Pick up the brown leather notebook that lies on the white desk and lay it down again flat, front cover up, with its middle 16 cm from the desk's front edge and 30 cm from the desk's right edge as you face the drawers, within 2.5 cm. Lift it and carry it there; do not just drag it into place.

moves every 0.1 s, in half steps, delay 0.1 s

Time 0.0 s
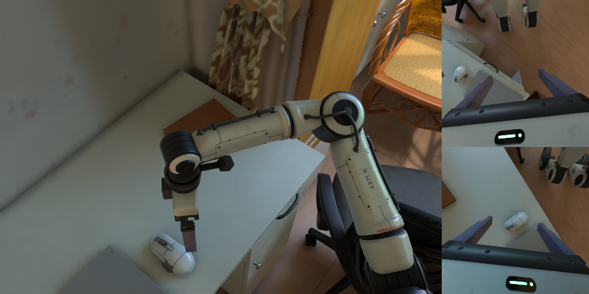C554 R482712359500600500510500401128e554646380 L487687265500600500510500401128e532633205

hold
R500496500 L500496500
R500488500e500488500 L500488500e500488500
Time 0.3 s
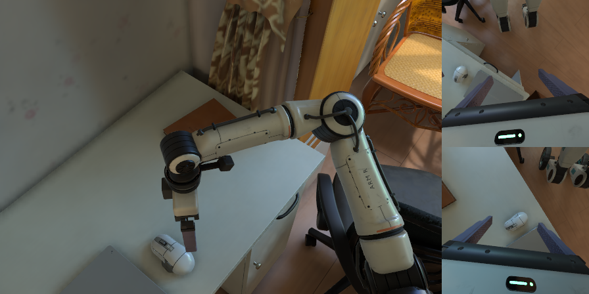C554 R482712359500600500510500401128e554646381 L487687264500600500510500401128e532633205

R500476500e500474500 L500476500e500474500
R500464500e500464500 L500464500e500464500
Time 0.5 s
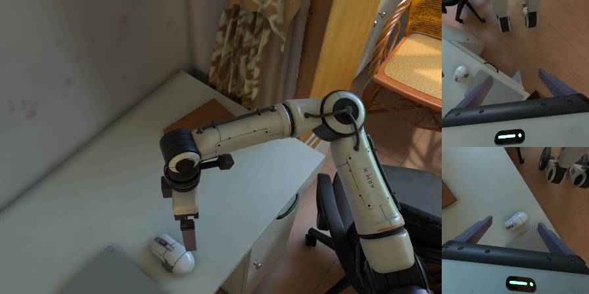C554 R482710359500600500510500401128e554645380 L487685265500600500510500401128e532632206

R500454500e500458500 L500454500e500460502
R500448500e500454498 L500448500e502458504
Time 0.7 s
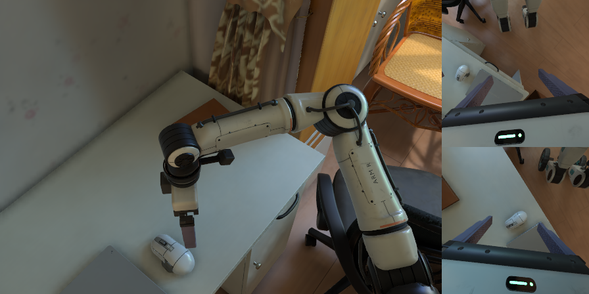C554 R482707359500600500510500401128e554641380 L487682264500600500510500401128e532628206

R500454500e500458498 L500454500e500458502
R500460500e500460500 L500460500e500460500
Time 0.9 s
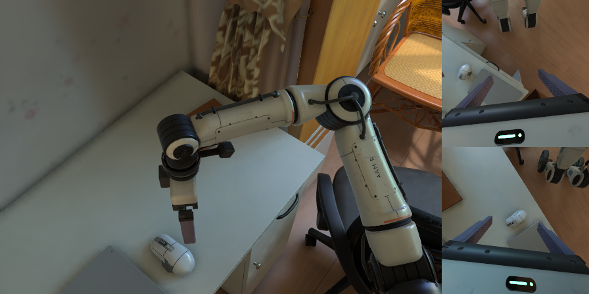C554 R482700359500600500510500401128e554636380 L487675264500600500510500401128e532623206

R500462500e500460500 L500462500e500460500
R500462500e500460500 L500462500e500460498
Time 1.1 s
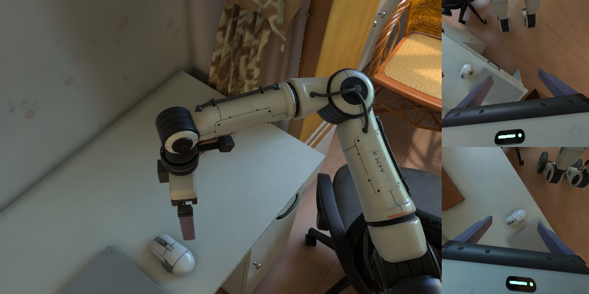C554 R482696359500600500510500401128e554631380 L487670265500600500510500401128e532619206

R500458500e500458500 L500458500e500458500
R500458500e500458500 L500458500e500458500
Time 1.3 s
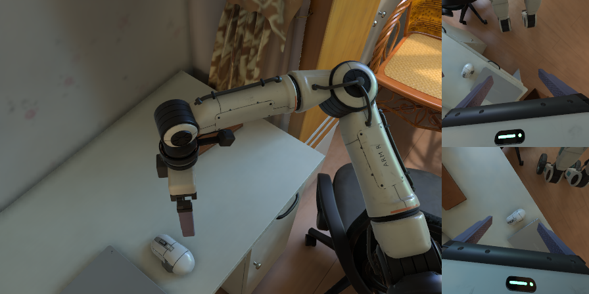C554 R482691359500600500510500401128e554627380 L487666265500600500510500401128e532614206

R500458500e500460500 L500458500e500460500
R500460500e500460500 L500460500e500460500
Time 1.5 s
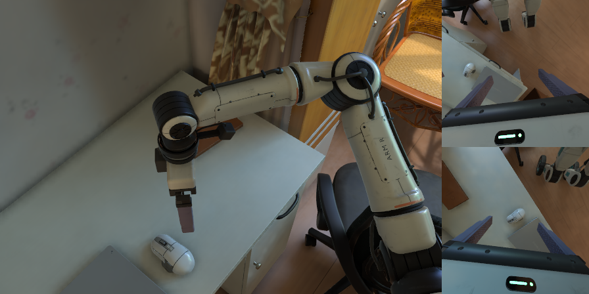C554 R482688359500600500510500401128e554622380 L487662265500600500510500401128e532610206

R500464500e500460500 L500462500e500460498
R500464500e500460500 L500464500e500460498
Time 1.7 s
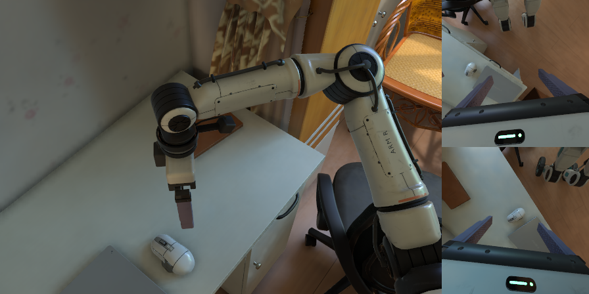C554 R482682359500600500510500401128e554618380 L487657265500600500510500401128e532605206

R500460500e500460500 L500462500e500460500
R500458500e500460500 L500460500e500460500
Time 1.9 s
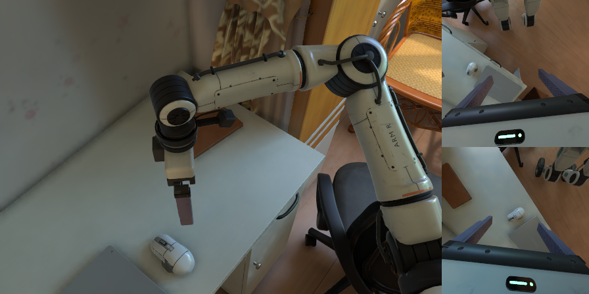C554 R482678359500600500510500401128e554613380 L487653265500600500510500401128e532601206

R500464500e500462502 L500464500e500460498
R500476500e500466504 L500474500e498462496
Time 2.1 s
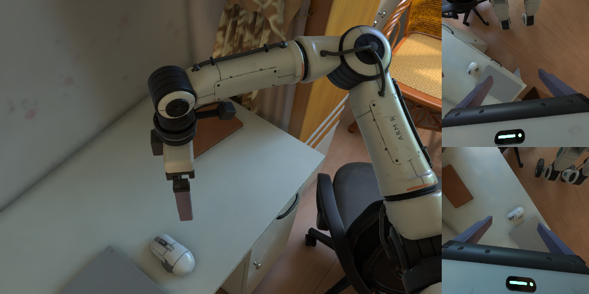C554 R481673359500600500510500401128e554609380 L487648265500600500510500401128e532596206

R500488500 L500486500e498478496
hold
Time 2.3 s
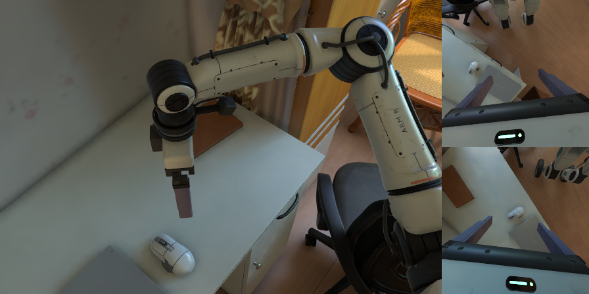C554 R482671359500600500510500401128e554605380 L487646264500600500510500401128e532592206

hold
R500498500
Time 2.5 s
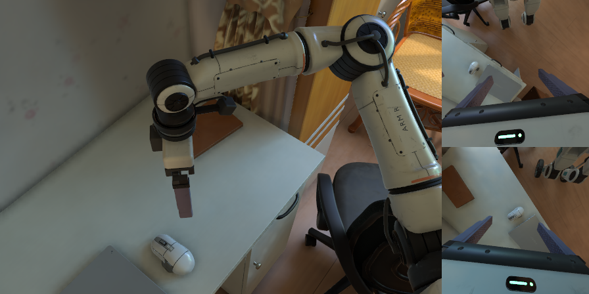C554 R482671359500600500510500401128e554604380 L487646264500600500510500401128e532591205

hold
hold
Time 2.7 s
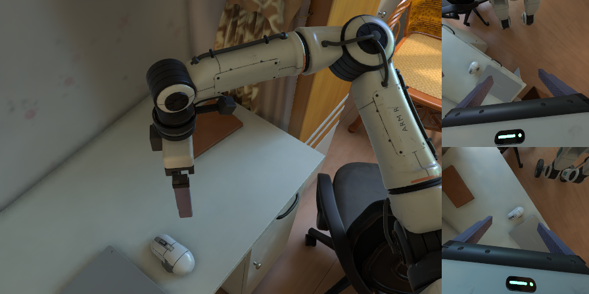C554 R482671359500600500510500401128e554604380 L487646265500600500510500401128e532592205

R498498502
R492496507500498504500
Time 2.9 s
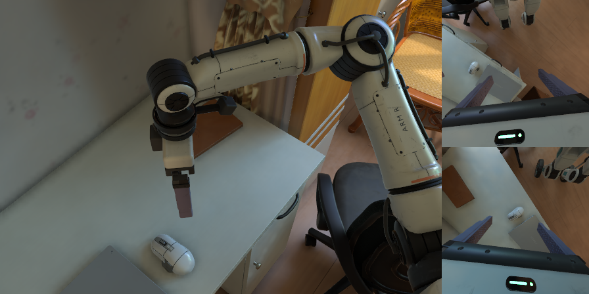C554 R482671359500600500510500401128e554604381 L487646265500600500510500401128e532591205

R485494515501494510500 L500500500
R474488526501490516500
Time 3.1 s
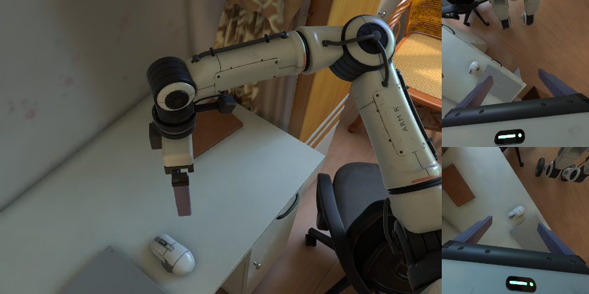C554 R481671360499600500511500401128e554604381 L487646265500600500510500401128e532591205

R462482537502486522500e518532523
R455476547502482528500e522544529
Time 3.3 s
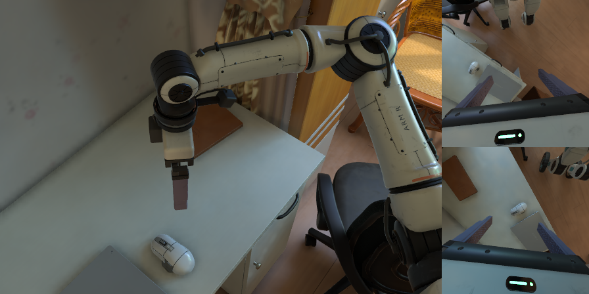C554 R478670363493600500514501401128e555606382 L487646265500600500510500401128e532591205

R450472562504480534500e526550530
R445464574511480539500e528558530
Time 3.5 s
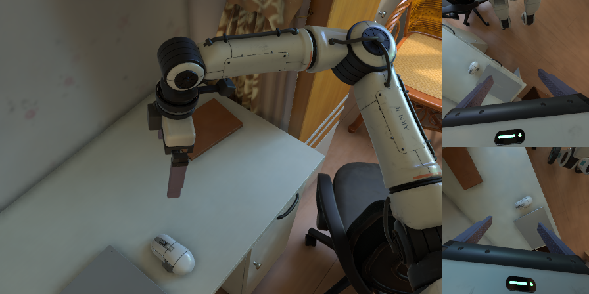C554 R472666369480598500523504403128e558611385 L487646265500600500510500401128e532591205

R444460586515482541500e528566528
R447456600517482543500e528576526
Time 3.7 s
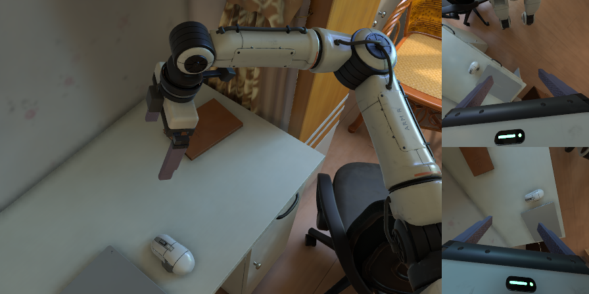C554 R466662378465594502529513405128e561617388 L487646265500600500510500401128e532591205

R456456615523484544500
R465460627527490544500
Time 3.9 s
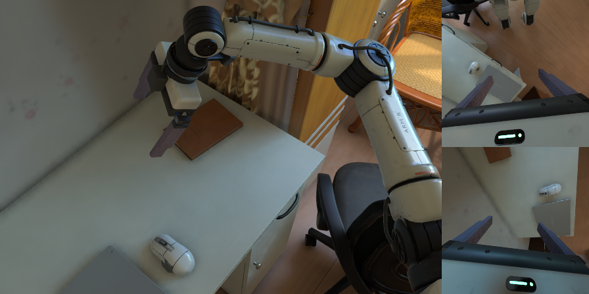C554 R461657390450586505532524408128e563625391 L487646264500600500510500401128e532592205

R475468636531494540500
R490480645535498536500
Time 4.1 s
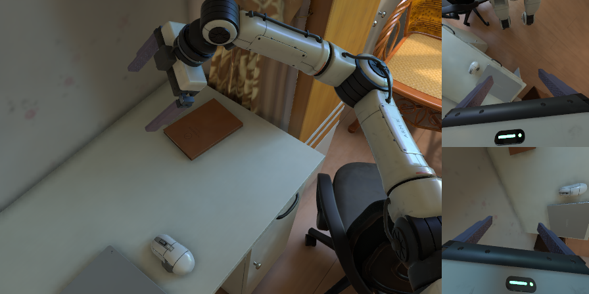C554 R457653404436576511530538413128e566635393 L487646265500600500510500401128e532591205

R506496648538504529500
R518514647538508521500
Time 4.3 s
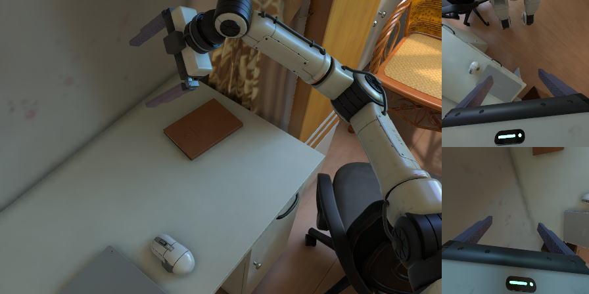C554 R457652420427566520525553419128e567646393 L487646265500600500510500401128e532591205

R530536640537512513500e492602474
R537558628536514505500e484606465
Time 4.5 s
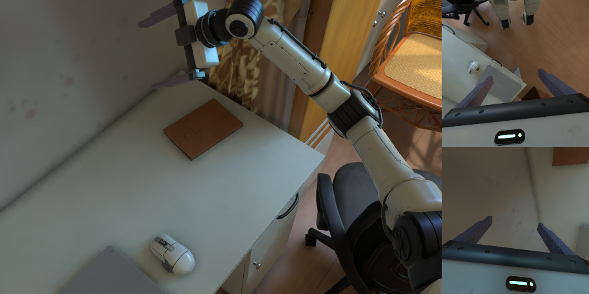C554 R460654436424557531519565427128e567657392 L487646265500600500510500401128e532591205

R540578612534514498500e479598457
R545592593529514490500e475588452
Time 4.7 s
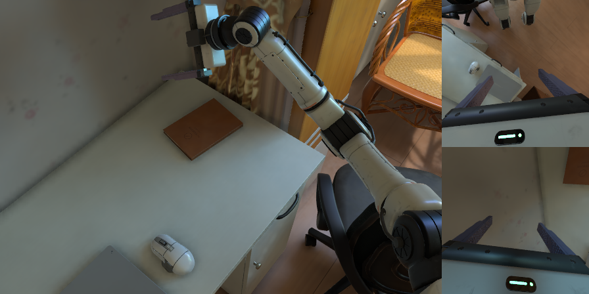C554 R464661449425552541515574435128e565669388 L487646265500600500510500401128e532592205

R543604573525514486500e472580448
R538610554521512481500e470570446
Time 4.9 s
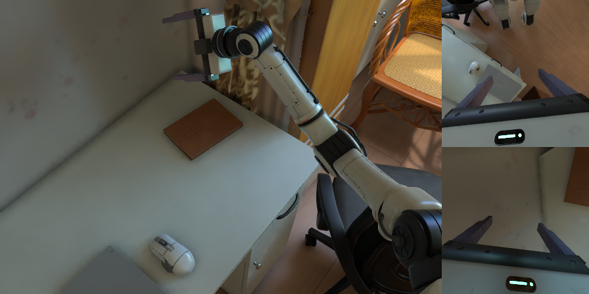C554 R469672458429550550516580442128e563678383 L487646265500600500510500401128e532592205

R533612536518508477500e470560446
R527606520514506477500e470550446
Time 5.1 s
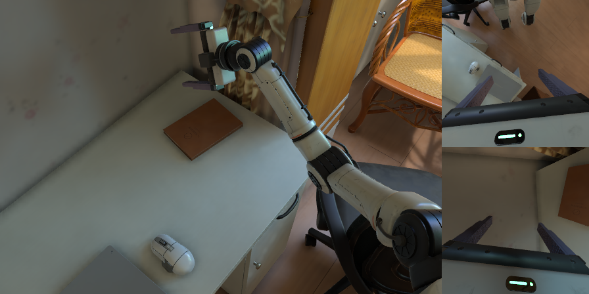C554 R472681463433551554519582446128e559686378 L487646265500600500510500401128e532592205

R521598507512504477500e472540450
R516586497509500479500e475532456
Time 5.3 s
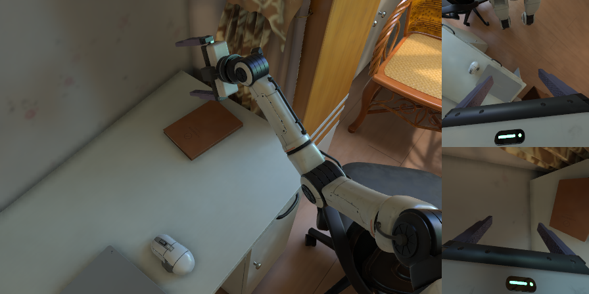C554 R476696465440554559527583451128e556691372 L487646265500600500510500401128e532592205

R512570495507500481500e479524463
R508554493505500486500e484516473
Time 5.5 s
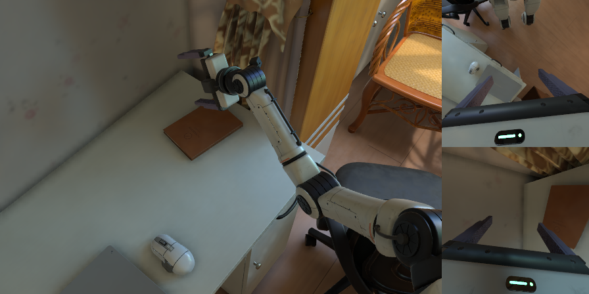C554 R477705465444557560533582454128e554695367 L487646265500600500510500401128e532591205

R504534494503500490500e489510483
R502518496e493506490
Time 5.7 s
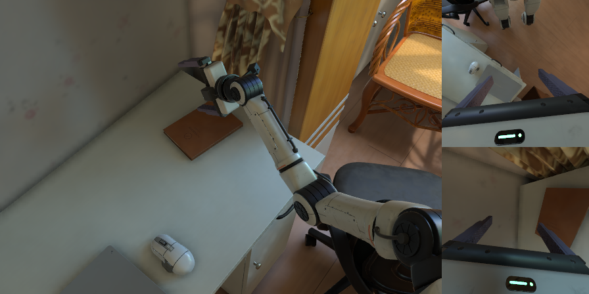C554 R478710464446558561537581455128e552697364 L487646265500600500510500401128e532591205

hold
hold
